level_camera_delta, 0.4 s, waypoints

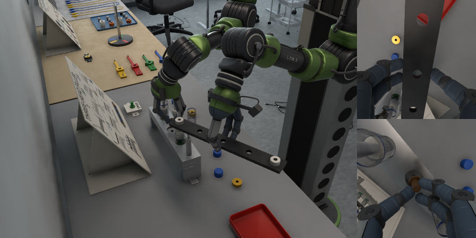R -52 620 840, 8 100 -1, 97 -8 -21, 2, tips 0 -11 145, 12 12 147, -12 5 145. L 86 527 621, 1 100 0, -61 0 -79, 35, tips 0 27 145, 12 -25 146, -12 -25 146. Base. Camera 1549, -3 59 80, 100 5 0

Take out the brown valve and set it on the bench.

R566515528501513498498t500504498i500494498m500500500 L500499500500500500485t500488497i500511497m500510497 B500500500
